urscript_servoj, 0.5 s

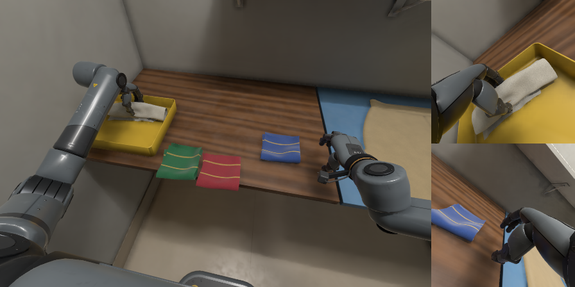R joints 77 94 -117 134 -14 -50 119, 524 -240 80, 38 0 -93, 93 0 38, 60, tips 17 9 124, 27 85 125, 6 85 125, -13 40 67. L joints 24 41 -1 83 40 -73 4, 647 445 45, -4 -2 -100, -100 -1 4, 37, tips 16 -20 124, 26 -74 125, 6 -74 125, -13 -40 67. Torso joints 597. Base. Head 11 50. Camera 125 15 547, 62 13 -77, 20 -98 0
servoj([1.3419, 1.6323, -2.0428, 2.3380, -0.2425, -0.8666, 2.0732]) # right
rq_move(97) # right
set_thumb([0.017, 0.009, 0.124]) # right
set_index([0.027, 0.085, 0.125]) # right
set_middle([0.006, 0.085, 0.125]) # right
set_ring([-0.013, 0.040, 0.067]) # right
servoj([0.4272, 0.7220, -0.0128, 1.4512, 0.6992, -1.2730, 0.0713]) # left
rq_move(156) # left
set_thumb([0.016, -0.020, 0.124]) # left
set_index([0.026, -0.074, 0.125]) # left
set_middle([0.006, -0.074, 0.125]) # left
set_ring([-0.013, -0.040, 0.067]) # left
set_torso([0.597])
set_base([0.000, 0.000, 0.0000])
set_head([0.1994, 0.8805])

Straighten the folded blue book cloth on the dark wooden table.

rq_move(96) # right
set_ring([-0.013, 0.040, 0.066]) # right
servoj([0.4240, 0.7254, -0.0082, 1.4646, 0.7010, -1.2833, 0.0754]) # left
rq_move(127) # left
set_thumb([0.016, -0.016, 0.124]) # left
set_index([0.026, -0.078, 0.125]) # left
set_middle([0.006, -0.078, 0.125]) # left
set_ring([-0.013, -0.040, 0.066]) # left
set_base([0.000, 0.000, 0.0002])
